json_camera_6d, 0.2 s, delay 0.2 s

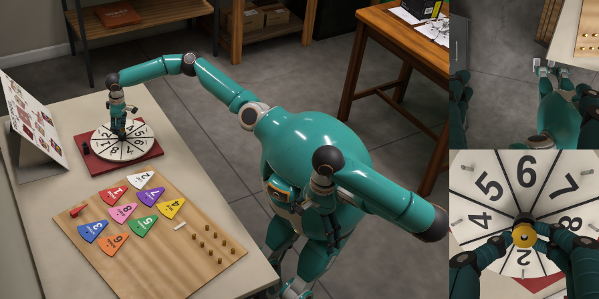R -423 -83 2081, -4 73 69, -21 66 -72, 22, tips 0 -21 146, 12 19 146, -12 17 146. L 226 200 1310, -3 74 67, -62 -54 57, 126, tips 0 75 145, 12 -74 147, -12 -74 147. Base. Camera 1426, 3 -75 -67
{"right": {"position": [-0.423, -0.083, 2.081], "rotation": [0.977, 0.171, -0.130, -0.211, 0.664, -0.717], "gripper": 0.022, "thumb": [0.000, -0.021, 0.146], "index": [0.012, 0.019, 0.146], "middle": [-0.012, 0.017, 0.146]}, "left": {"position": [0.226, 0.200, 1.310], "rotation": [-0.786, 0.396, -0.475, -0.618, -0.538, 0.573], "gripper": 0.126, "thumb": [0.000, 0.075, 0.145], "index": [0.012, -0.074, 0.147], "middle": [-0.012, -0.074, 0.147]}, "base": [0.000, 0.000, 0.000]}

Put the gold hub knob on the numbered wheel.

{"right": {"position": [-0.423, -0.080, 2.080], "rotation": [0.408, 0.635, -0.656, -0.912, 0.257, -0.319], "gripper": 0.007, "thumb": [0.000, -0.008, 0.142], "index": [0.012, 0.011, 0.144], "middle": [-0.012, 0.010, 0.144]}, "left": {"position": [0.226, 0.200, 1.310], "rotation": [-0.786, 0.396, -0.475, -0.618, -0.539, 0.573], "gripper": 0.126, "thumb": [0.000, 0.075, 0.145], "index": [0.012, -0.074, 0.147], "middle": [-0.012, -0.074, 0.147]}, "base": [0.000, 0.000, 0.000]}
